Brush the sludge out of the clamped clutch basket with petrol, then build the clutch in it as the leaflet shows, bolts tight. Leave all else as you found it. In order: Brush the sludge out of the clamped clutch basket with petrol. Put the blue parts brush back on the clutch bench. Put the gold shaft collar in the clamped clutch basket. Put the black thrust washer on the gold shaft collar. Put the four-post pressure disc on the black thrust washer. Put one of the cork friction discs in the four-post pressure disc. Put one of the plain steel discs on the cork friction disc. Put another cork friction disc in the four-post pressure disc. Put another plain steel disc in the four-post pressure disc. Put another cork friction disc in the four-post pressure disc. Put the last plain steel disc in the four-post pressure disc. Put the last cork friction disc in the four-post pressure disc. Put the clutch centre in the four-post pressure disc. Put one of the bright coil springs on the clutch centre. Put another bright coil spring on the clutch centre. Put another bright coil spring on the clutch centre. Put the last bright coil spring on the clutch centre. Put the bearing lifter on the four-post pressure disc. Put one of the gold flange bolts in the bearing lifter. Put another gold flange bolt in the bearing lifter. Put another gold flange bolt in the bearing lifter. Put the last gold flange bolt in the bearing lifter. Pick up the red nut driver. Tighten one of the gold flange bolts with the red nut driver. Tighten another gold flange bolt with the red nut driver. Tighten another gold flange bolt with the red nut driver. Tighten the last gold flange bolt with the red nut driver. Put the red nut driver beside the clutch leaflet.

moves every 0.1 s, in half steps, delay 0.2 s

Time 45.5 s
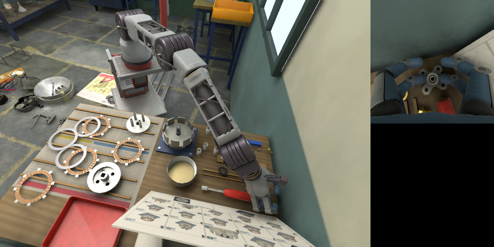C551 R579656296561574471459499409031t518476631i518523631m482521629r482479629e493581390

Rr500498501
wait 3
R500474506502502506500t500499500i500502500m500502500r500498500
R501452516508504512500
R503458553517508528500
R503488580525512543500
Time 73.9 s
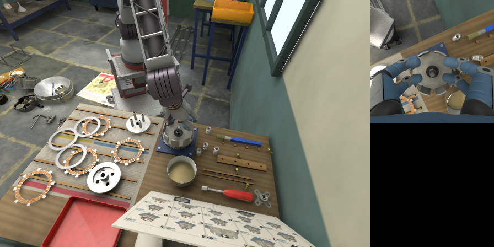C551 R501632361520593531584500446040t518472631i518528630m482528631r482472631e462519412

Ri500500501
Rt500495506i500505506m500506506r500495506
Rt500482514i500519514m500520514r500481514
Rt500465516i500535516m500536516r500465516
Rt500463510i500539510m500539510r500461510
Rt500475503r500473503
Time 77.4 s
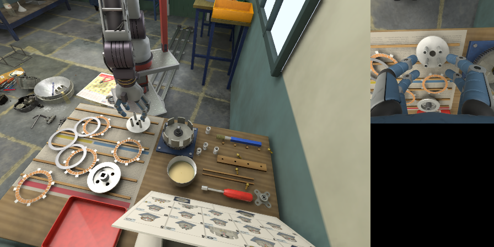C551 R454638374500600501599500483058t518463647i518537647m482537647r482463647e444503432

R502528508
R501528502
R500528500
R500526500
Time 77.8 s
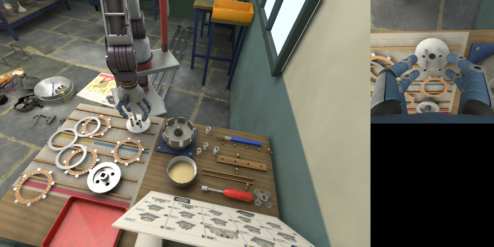C551 R454642375500600500599500484057t518463647i518537647m482537647r482463647e445504430

R500516500
hold
hold
Rt500502500i500498500m500498500r500502500
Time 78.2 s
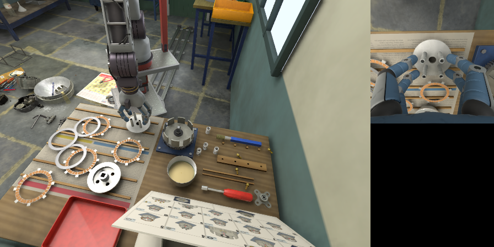C551 R454648375500600500599500484057t518463647i518537647m482537647r482463647e446506426

Rt500505500i500495500m500495500r500505500
hold
Rt500505500i500495500m500495500r500505500
Rt500505500i500495500m500494500r500505500
Rt500505500i500495500m500494500r500505500
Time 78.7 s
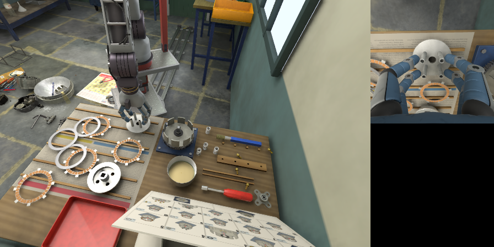C551 R454647375500600500599500484049t518468647i518533647m482533647r482467647e446506426

Rt501500500i500499500m500498500r500505500
Rt500513496i500482495m500481494r500518495
Rt500526490i500464485m500463484r500536485
Rt500536484i500451474m500451473r500548474
R500498500t500534485i500453475m500453475
R500488500
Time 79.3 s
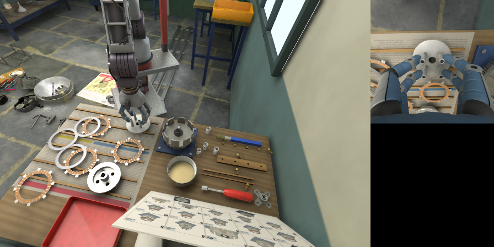C551 R454648375500600500599500484041t519472646i518529646m482529646r482471646e446506426

R500478500
R500472500r500546476
R500474500
R500484500
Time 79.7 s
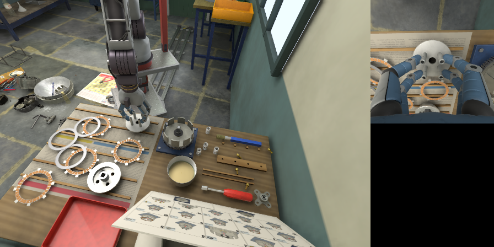C551 R454645375500600500599500484040t519472646i518528646m482528646r482472646e446505428

R500494500
hold
hold
R512480497
R524460491
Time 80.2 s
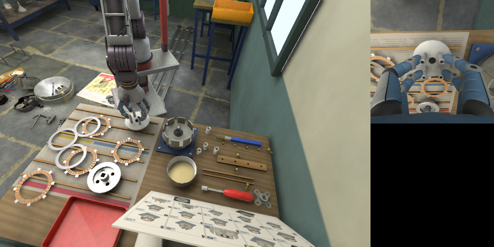C551 R454642375500600500599500484040t519472646i518528646m482528646r482472646e445504430

R542446481
R557444475
R571444473
R576446469
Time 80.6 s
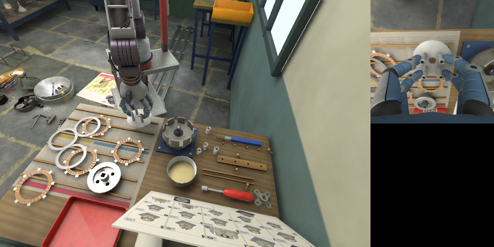C551 R459635373500600500599500484040t519472646i518528646m482528646r482472646e446502434

R580450466
R582456466
R584466467
R584478467
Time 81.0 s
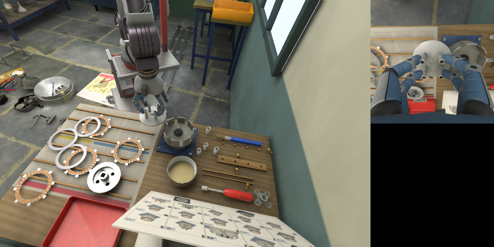C551 R475623366499600500599501484040t519472646i518528646m482528646r482472646e452502436

R578500469
R567520472
R541534482
R515534494
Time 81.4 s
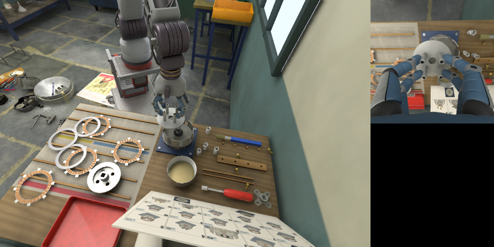C551 R493619359499600500599501484040t519472646i518528646m482528646r482472646e460506431

R502522499
R500510500
hold
hold
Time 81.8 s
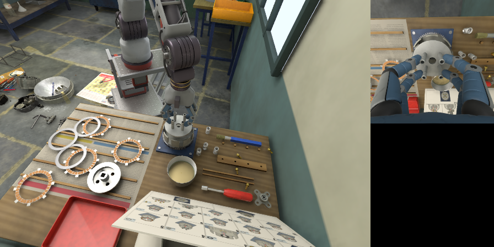C551 R498625357499600500599501484040t519472646i518528646m482528646r482472646e464510426

hold
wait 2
R499508502
R499518504501502498500
R501522504
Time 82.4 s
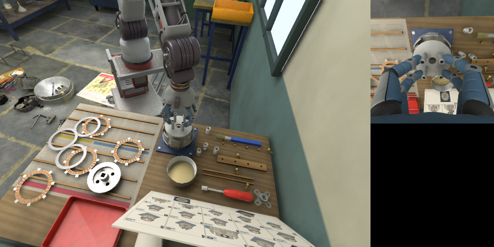C551 R498626357500600500599500484040t519472646i518528646m482528646r482472646e464510426

R501520502
R501520502
R498522501
R500520500
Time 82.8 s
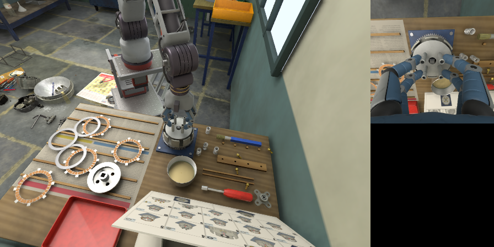C551 R498630357501600500599499483040t519472646i518528646m482528646r482472646e464511424

R500518500
R500510500
R500504500
R500500500
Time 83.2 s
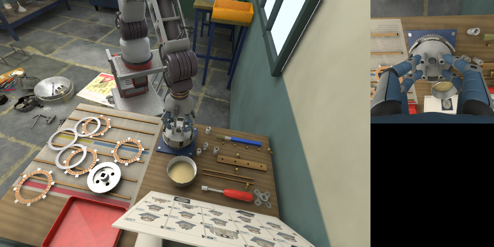C551 R498634357501600500599499483040t519472646i518528646m482528646r482472646e465513422

R500500500
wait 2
R500500500t500518494i501474491m501474491r501526491
Rt500499500i500499500m500499500r500501500
Ri500501500m500501500r500499500
hold
Rt500500499
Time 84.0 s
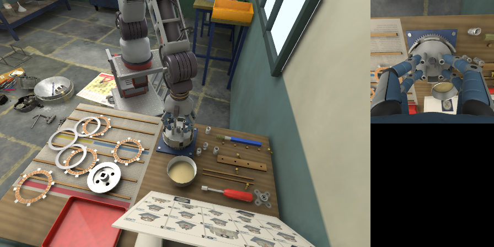C551 R498635357501600500599499483041t519472646i518529646m482528646r482472646e466513422

Rt500499500i500500499m500500499r500500499
Rt500496500i500503500m500503500r500497500
Rr500496500
Rt500498500
Rt500499500m500502500
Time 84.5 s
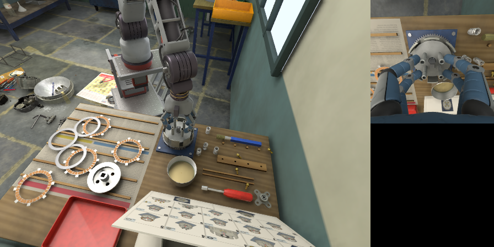C551 R498635357501600500599499483047t519469646i518532646m482531646r482469646e466513422

Ri500501500
hold
Rt500499501
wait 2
R500486500
R500472500
R500468500
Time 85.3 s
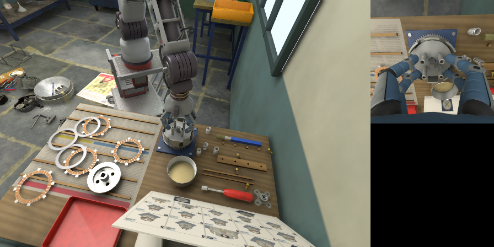C551 R498635357501600500599499483053t519465647i518534646m482535646r482466646e466513422

R500474500
R500484500
hold
hold
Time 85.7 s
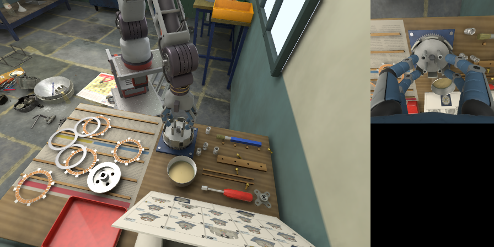C551 R498629357501600500599499483053t519465647i518534646m482535646r482466646e464511425

hold
Rt500498500i500503501m500502501r500497501
Rt500488503i500512503m500512503r500488503
Rt500475503i500526503m500526503r500474503
Rt500469501i500533500m500534500r500467500
Rt500475498i500529498m500528498r500472498
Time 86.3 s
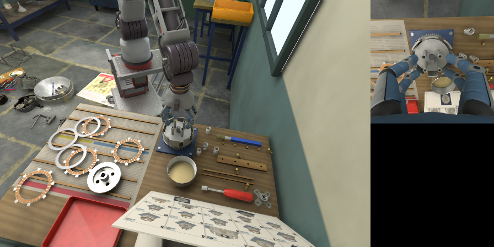C551 R498629357501600500599499483060t519462647i518538647m482537647r482462647e464511425

Rt500483497i500517497m500517497r500483497
Rt500491497
hold
Rt500499499
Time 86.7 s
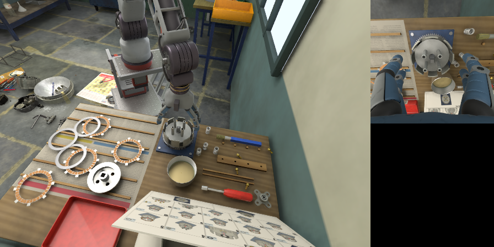C551 R498629357501600500599499483123t519432648i518570648m482570648r482430648e464511425

R496488499t500509500i500497500m500497500r500503500
R489468497t500513501i500493500m500493500r500507500
R466464491500502500500t500513500i500490500m500490500r500510500
R435480484500504500500t500509500i500490500m500490500r500510500
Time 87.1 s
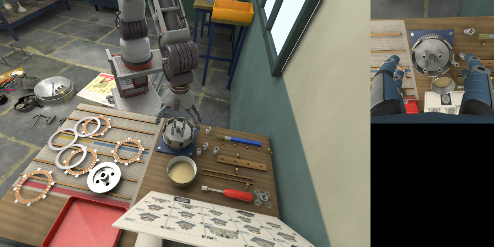C551 R498628357501600500599499483126t519427646i518573647m482573647r482427647e464510425

R410502478501504502500t500506499i500490499m500490499r500510499
R403518476501504502500t500504500i500489500m500490500r500510500
R405532476500504500500t500504500i500489500m500490500r500510500
R408538477t500505500i500489500m500489500r500511500
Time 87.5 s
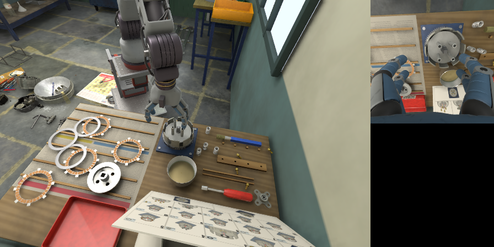C551 R485624354500600500598500481103t519442647i518561647m482561647r482440647e457508426

R410542478500504500500t500506500i500489499m500489500r500511499
R410546478t500507500i500489494m500489496r500511495
R412550478499504502500t500508500i500489490m500489491r500511491
R415552479t500508498i500489486m500489487r500511487
